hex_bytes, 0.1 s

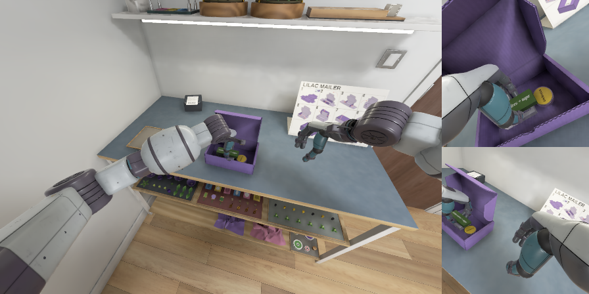R 316 439 421, -20 98 1, 3 0 100, 50, tips 21 23 153, 30 93 155, 6 93 155. L 38 576 548, -1 100 0, -29 0 -96, 34, tips 22 -31 153, 30 -85 154, 5 -86 154. Base. Head 0 45. Camera 1446, 0 71 71, 100 0 0

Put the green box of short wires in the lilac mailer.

8008008008008008009338008008008008008008008008007FE802813800800800D557F387381A8007C080D7F37DA80D800800800800800
